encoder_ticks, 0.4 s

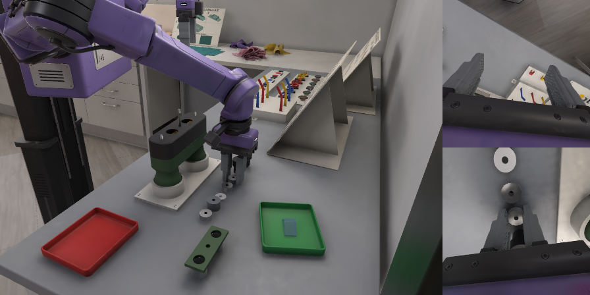R joints 114 46 42 97 -55 -70 -12, 517 -274 866, 0 0 -100, -95 31 0, 24. L joints 142 40 68 124 100 99 -137, 345 98 1114, 0 0 -100, 0 100 0, 94. Torso joints 752. Base. Camera 546 -909 1269, -8 89 -46, 99 10 2
3350,2569,2528,3154,1419,1250,1907,24,3662,2504,2823,3458,3181,3171,490,94,752,0,0,2048

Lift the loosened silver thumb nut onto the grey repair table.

3350,2568,2528,3153,1419,1250,1907,42,3662,2504,2823,3458,3181,3171,490,94,752,0,0,2048
